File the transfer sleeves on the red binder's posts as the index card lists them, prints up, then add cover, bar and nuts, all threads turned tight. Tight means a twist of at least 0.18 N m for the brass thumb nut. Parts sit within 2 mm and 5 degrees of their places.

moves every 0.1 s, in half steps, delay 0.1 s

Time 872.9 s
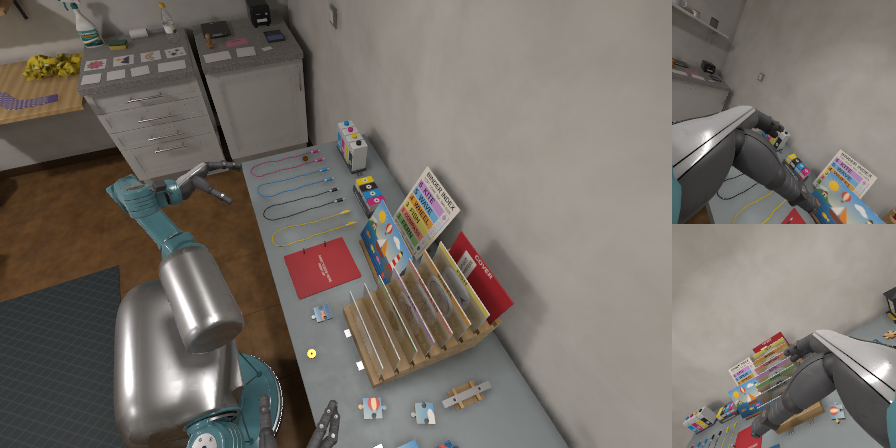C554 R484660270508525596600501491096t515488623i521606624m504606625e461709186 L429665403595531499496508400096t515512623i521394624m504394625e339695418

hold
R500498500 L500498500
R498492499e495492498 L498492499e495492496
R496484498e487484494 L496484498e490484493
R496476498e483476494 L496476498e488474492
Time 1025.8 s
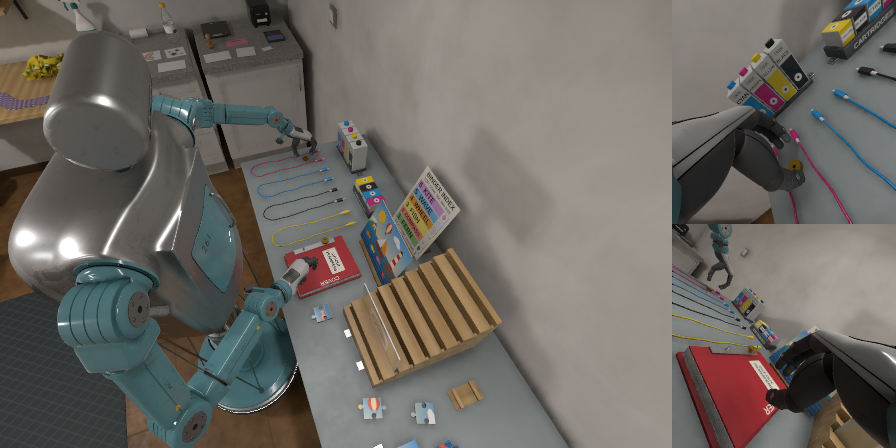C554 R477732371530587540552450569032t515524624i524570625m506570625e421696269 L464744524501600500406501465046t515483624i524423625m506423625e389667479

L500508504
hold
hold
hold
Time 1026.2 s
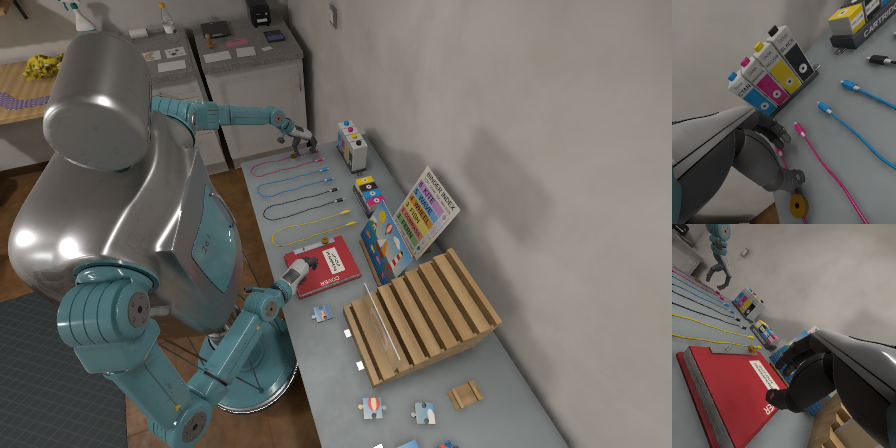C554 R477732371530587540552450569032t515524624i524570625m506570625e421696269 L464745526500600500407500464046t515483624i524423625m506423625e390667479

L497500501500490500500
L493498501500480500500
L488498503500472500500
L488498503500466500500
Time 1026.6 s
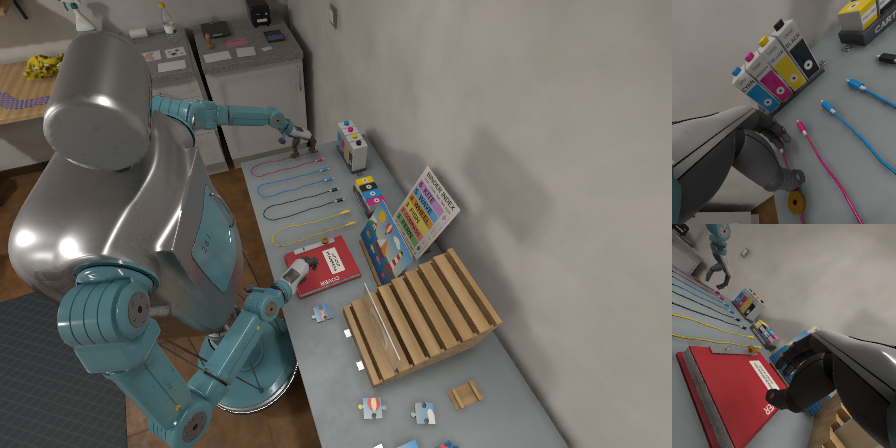C554 R477732371530587540552450569032t515524624i524570625m506570625e421696269 L463745526500600500412500453046t515483624i524423625m506423625e388666479

L488500503500462500500
L486500502500460500500
L485498504500460500500
L484498506500462500500
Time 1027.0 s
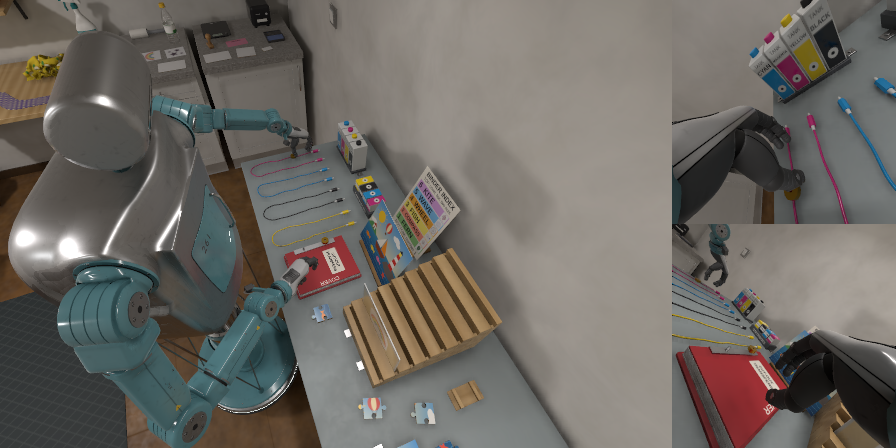C554 R477732371530587540552450569032t515524624i524570625m506570625e421696269 L460745527500600500428500431046t515483624i524423625m506423625e384670476

L487498505500462500500
L487498505500460500500
L487498505502460501500
L485500504502462501500
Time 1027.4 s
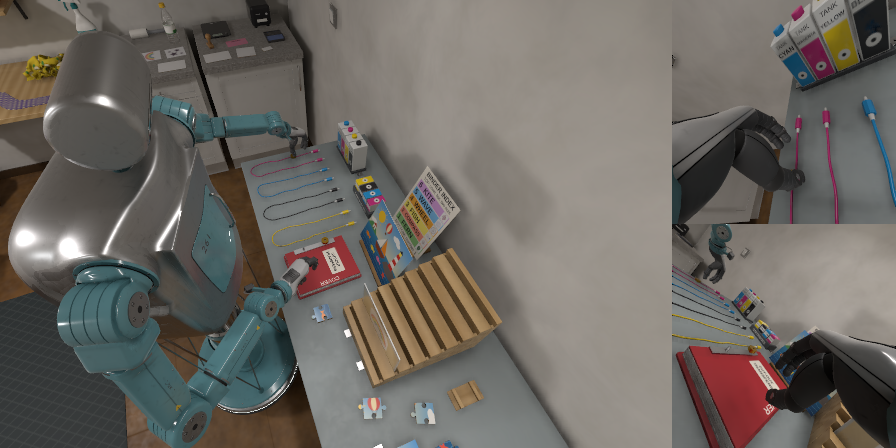C554 R477732371530587540552450569032t515524624i524570625m506570625e421696269 L457744528500600500450500413046t515483624i524423625m506423625e384677470

L486500502500462500500
L488498503500462500500
L488498503500462500500
L488498503500462500500
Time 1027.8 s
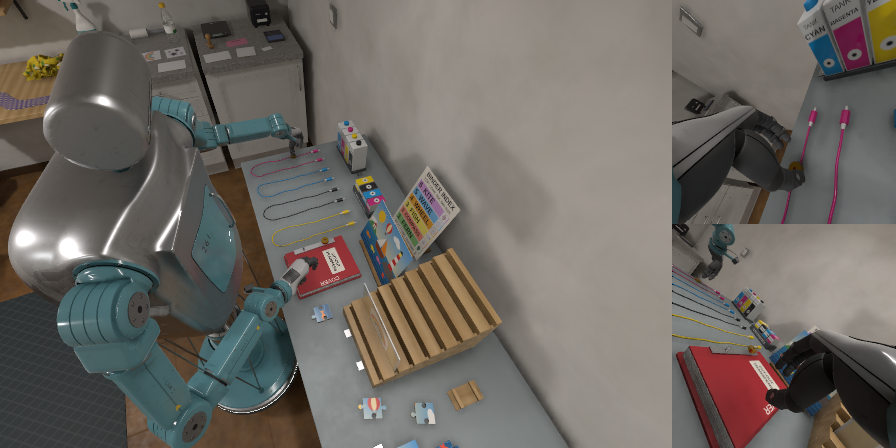C554 R477732371530587540552450569032t515524624i524570625m506570625e421696269 L454744529500600500476500403046t515483624i524423625m506423625e387681466

L485500504500462500500
L485500504499462502500
L489498504499468502500
L492500503500474500500
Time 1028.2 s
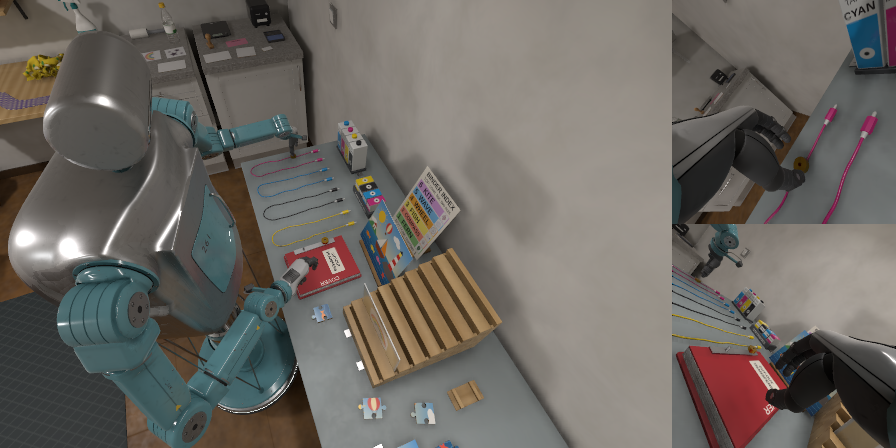C554 R477732371530587540552450569032t515524624i524570625m506570625e421696269 L451744529500600500503500400046t515483624i524423625m506423625e392684464

L493500501502484501500
hold
hold
L500500500500500500500
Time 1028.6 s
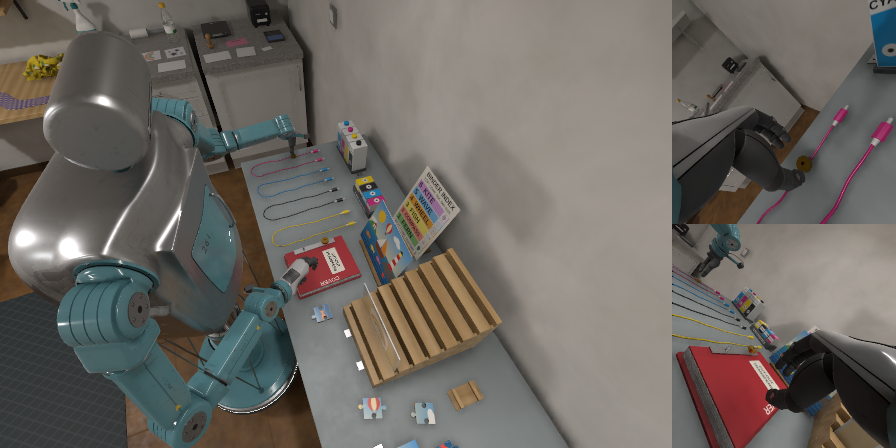C554 R477732371530587540552450569032t515524624i524570625m506570625e421696269 L450744530500600501510501401046t515483624i524423625m506423625e393685463

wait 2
L500524496t500495500i500505500m500505500
L499546493498500499500t500489500i500511500m500511500
L500548496t500488500i500512500m500512500
L500532500t500489500i500511500m500511500
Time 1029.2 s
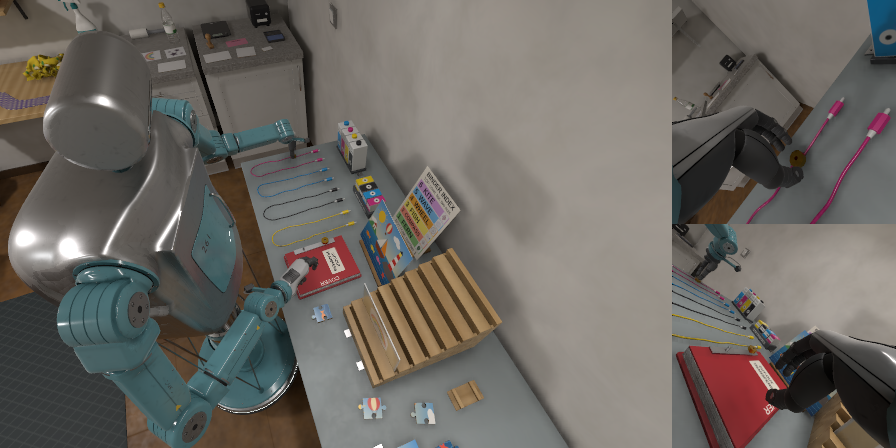C554 R477732371530587540552450569032t515524624i524570625m506570625e421696269 L450751529500600500510500401028t515475624i524432626m506432625e395686461

L500520500t500498499i500502499m500501499
L500512500t500494498i500503499m500502499
Lt501489497i499505498m500504498
L500502500
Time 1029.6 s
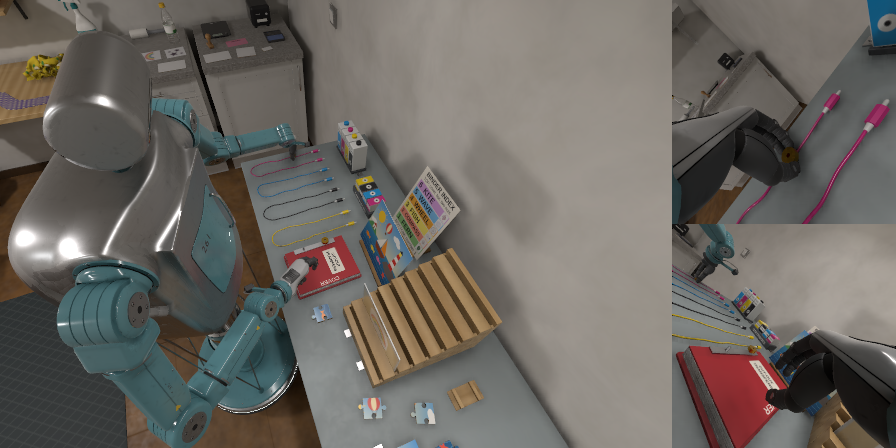C554 R477732371530587540552450569032t515524624i524570625m506570625e421696269 L450753529500600500510500401019t515470623i524436625m506436624e396687461

Li499506499m500505499
Lt501490498
Lt501490497m500506498
Lm500505498
hold
L500492500
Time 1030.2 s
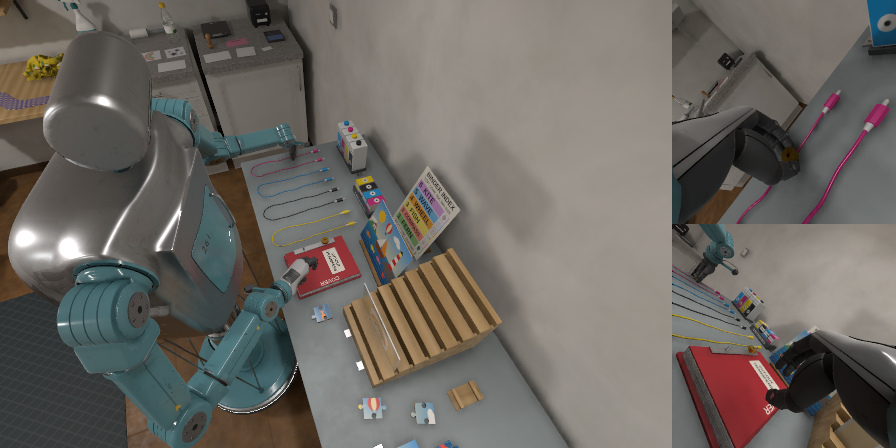C554 R477732371530587540552450569032t515524624i524570625m506570625e421696269 L450753529500600500510500401018t515470624i524436625m506437625e396687461

L500474500
L502456490500502500500
L505448474500506500500
L511454446500512500500
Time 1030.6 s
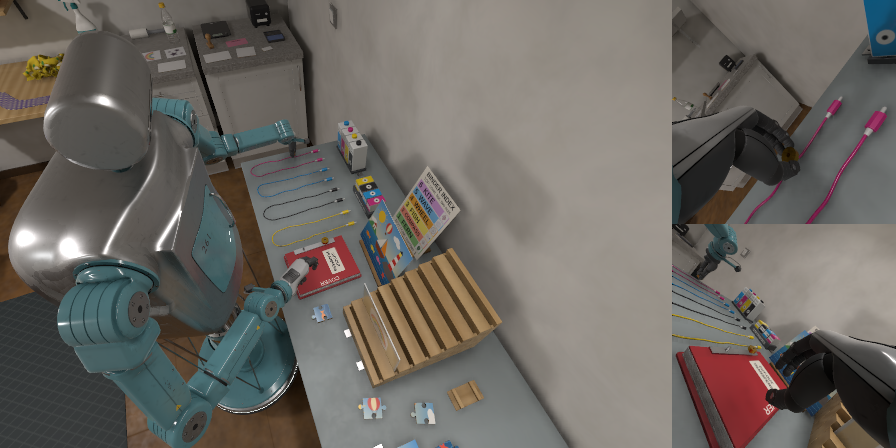C554 R477732371530587540552450569032t515524624i524570625m506570625e421696269 L451746526500600500508500400018t515470624i524436625m506436625e392687461

L516472417500518500500e459506479
L518486396500522500500e460510473
L521490391500524500500e465512471
L521490391497524501500
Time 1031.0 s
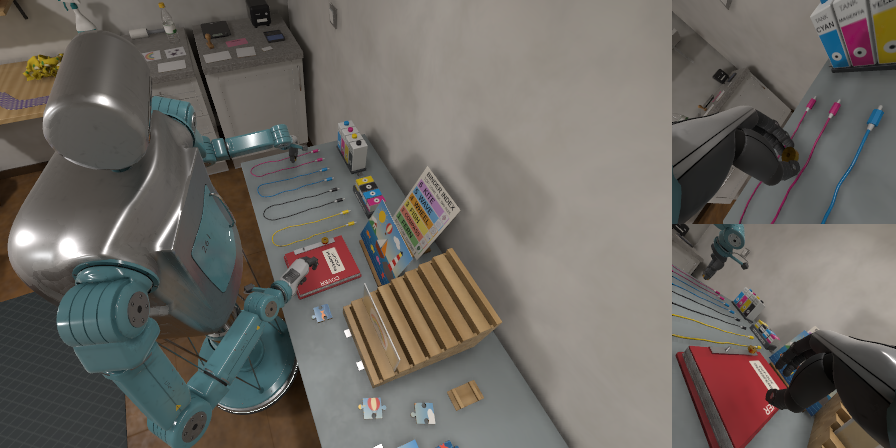C554 R477732371530587540552450569032t515524624i524570625m506570625e421696269 L454741507500600500493500400018t515470624i524436625m506436625e384689456

L520490393497526501500
L520492393500526500500
L519494390500526500500
L519494390500526500500e488506477
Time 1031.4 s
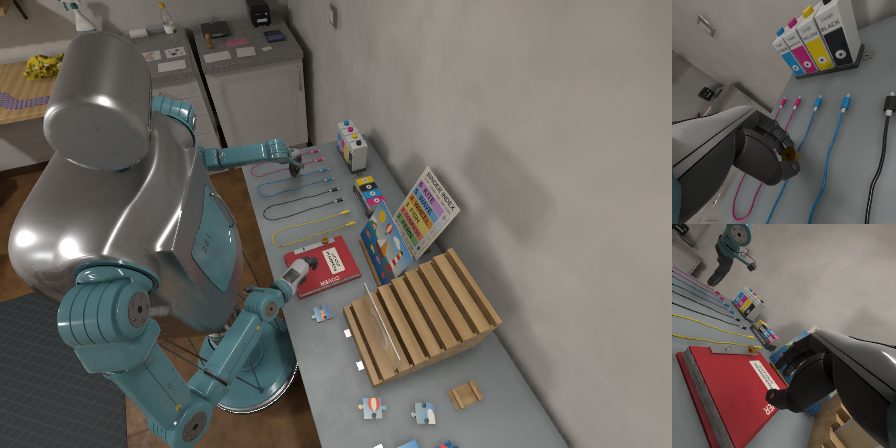C554 R477732371530587540552450569032t515524624i524570625m506570625e421696269 L458739484500600500475500403018t515470624i524436625m506436625e379691449

L518494392498526499500
L520494393498526499500
L519496390499526502500
L519496390500526500500e506512476
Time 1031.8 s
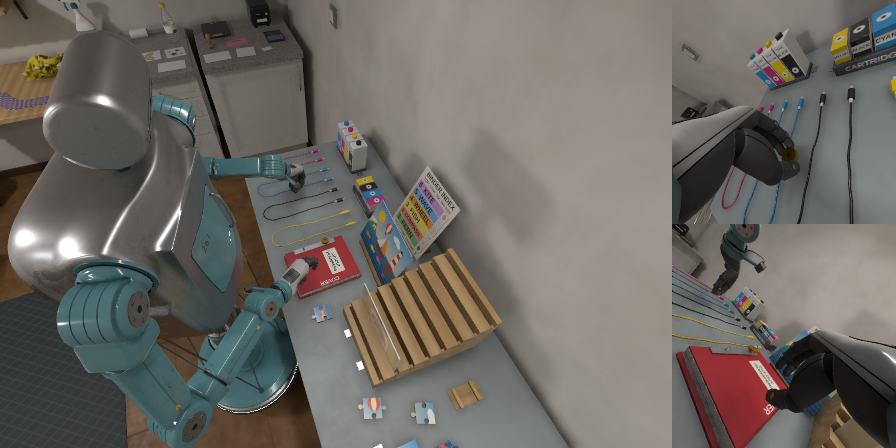C554 R477732371530587540552450569032t515524624i524570625m506570625e421696269 L462738461500600500457500410018t515470624i524436625m506436625e378693443

L518494392498528499500
L518494392498528499500
L518496392500528500500
L518496392500528500500
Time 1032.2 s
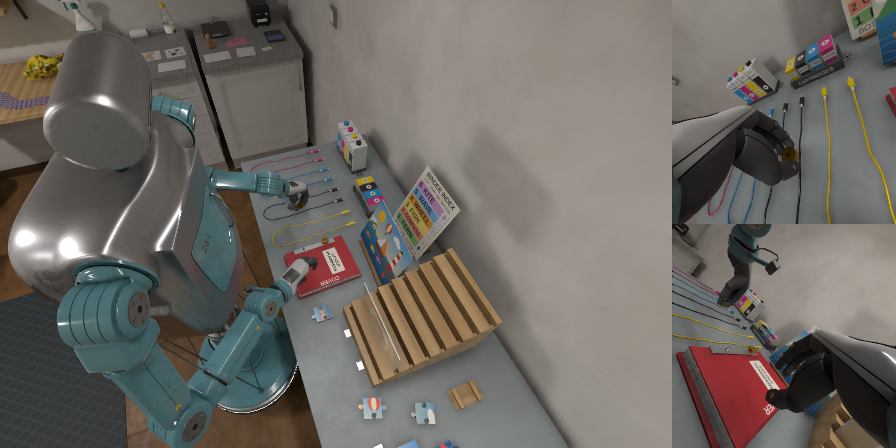C554 R477732371530587540552450569032t515524624i524570625m506570625e421696269 L466737438500600500440501420018t515470624i524436625m506436625e380696437

L518496392497528501500e525514470
L519496390497528501500e527514469
L518496392500528500500e527514464
L515504404500524500500e525510465
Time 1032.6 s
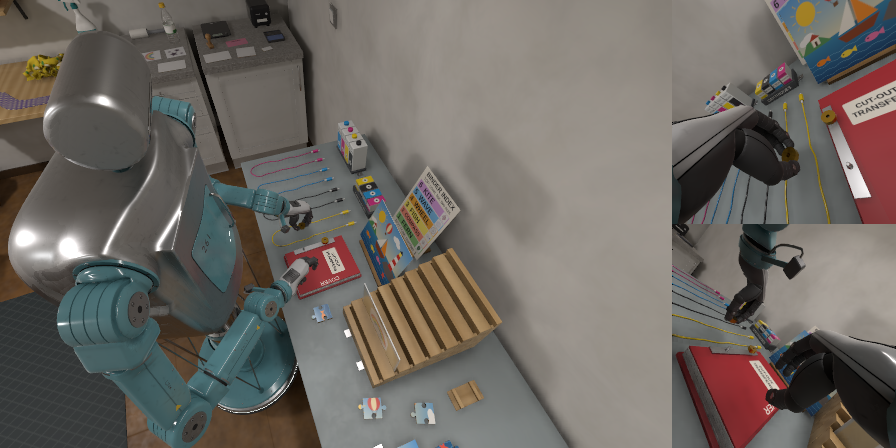C554 R477732371530587540552450569032t515524624i524570625m506570625e421696269 L470736415500600500425500434018t515470624i524436625m506436625e385699430

L510516424498518499500e521506479
L508520453498512499500e517504497
L505514480e509502504
hold
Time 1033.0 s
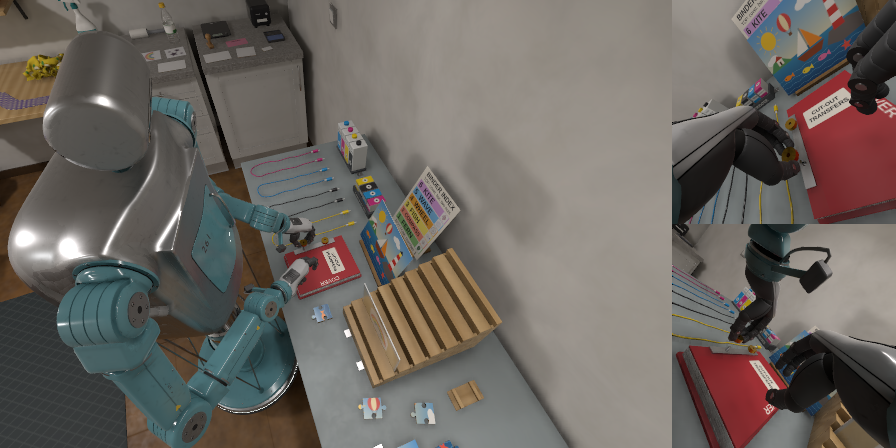C554 R477732371530587540552450569032t515524624i524570625m506570625e421696269 L471739404500600500419500441018t515470624i524436625m506436625e389700428

hold
hold
L497514497
L494528493
L496530494
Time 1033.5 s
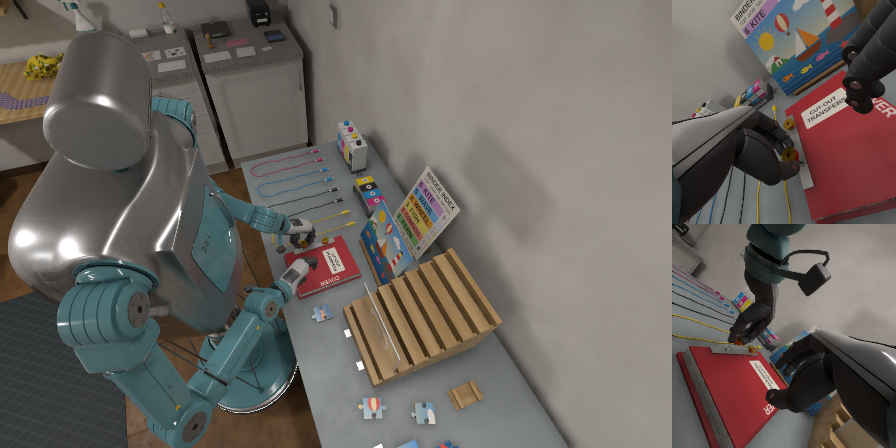C554 R477732371530587540552450569032t515524624i524570625m506570625e421696269 L471741403500600500419500441018t515470624i524436625m506436625e388700427

L499524497500508500500
L500518500500546500500
L500512500500588500500e507468621
L500502500500610500500m500506498e527450653
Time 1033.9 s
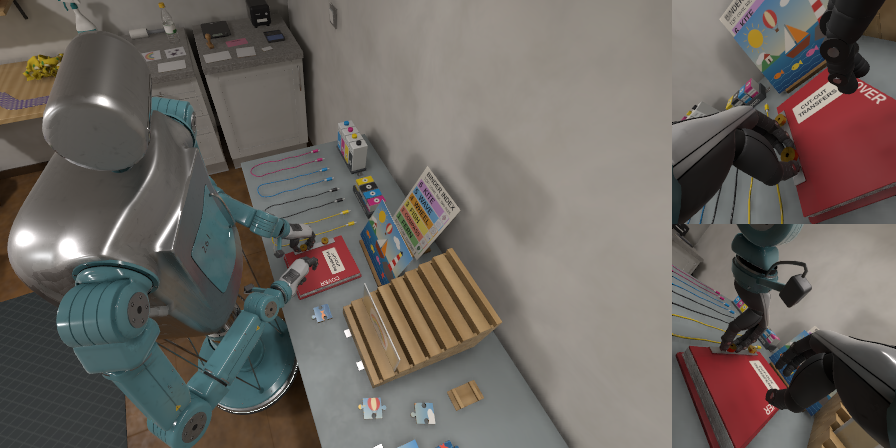C554 R477732371530586540552450569032t515524624i524570625m506570625e421696269 L471745403500600500408500460018t515470623i524437625m506436624e388697439

L500502500500616500500
L499502497499618502500
L499502497499616502500
L498502499497608501500
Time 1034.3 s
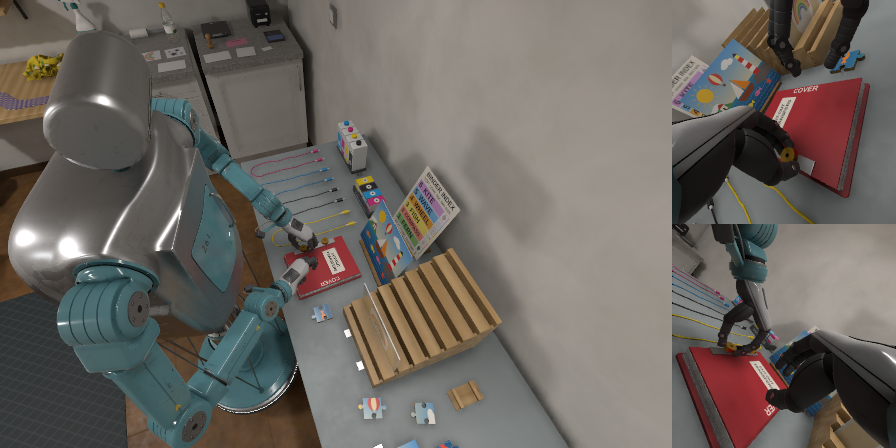C554 R477732372530587540552450569032t515524624i524570625m506570625e421696269 L471745403500600501409500541018t515470624i524437625m506437624e402682467

L498502499497600501500
L498502499497572501500
L500500500498534499500
hold
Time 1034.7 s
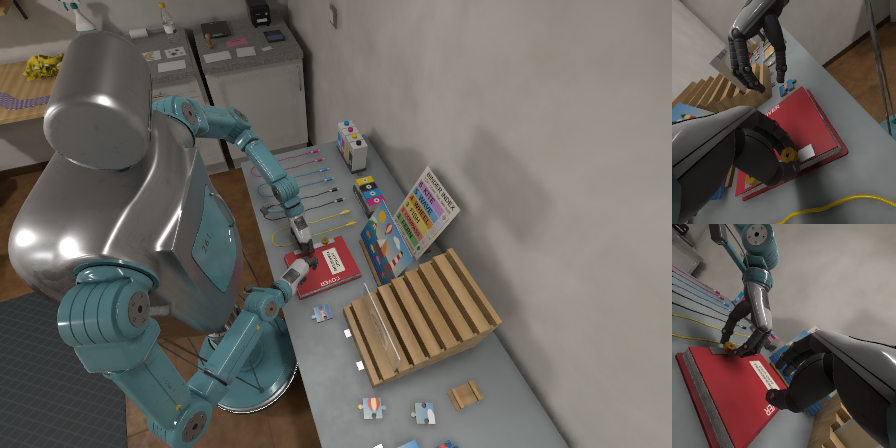C554 R477732371530587540552450569032t515524624i524570625m506570625e421696269 L471745403500600500447500585018t515470624i524437625m506437624e416671475

hold
hold
R500508500500492500500t500503500i500497500m500497500
R500516500500482500500t500505500i500495500m500496500
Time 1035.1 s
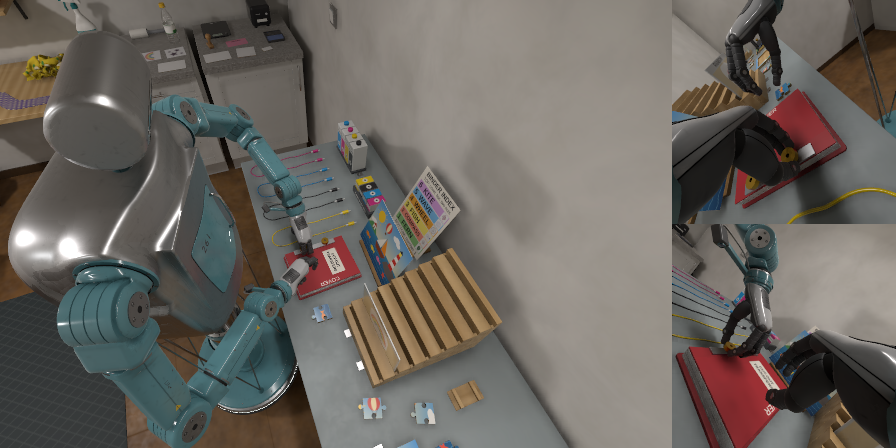C554 R477732372529586541551450570032t515524624i524570625m506570625e422695269 L471745403501600500449501586018t515470624i524437625m506437624e416671475

R503520499500478500500i500495500m500496500
R503522497500476500500t500504500i500495500m500496500
R503522499500476500500t500503500i500495500m500496500
R503522499500476500500t500503500i500495500m500496500
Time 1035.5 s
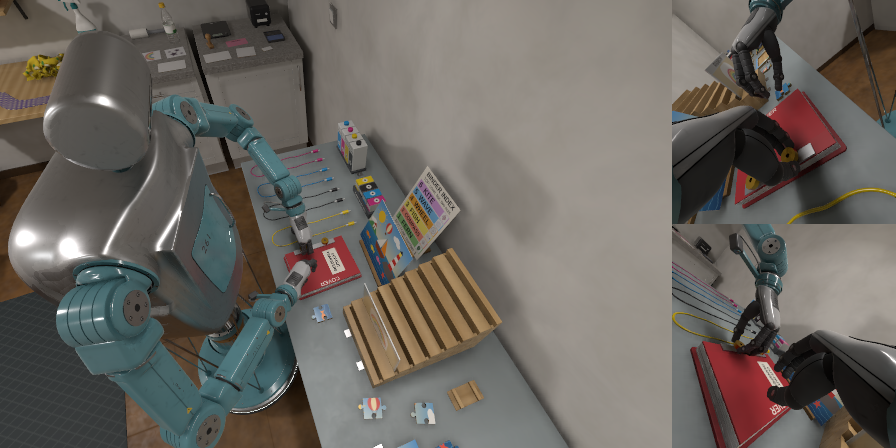C554 R477737371523586545539450577021t515529624i524564625m506565625e434690265 L471745403501600500449501586018t515470624i524437625m506437624e416671475

R501522498500474500500t500503500i500495500m500496500
R501522498500474500500t500504500i500495500m500496500
R503522499499476502500t500504500i500494500m500496500
R503522499499476502500t500504500i500494500m500495500
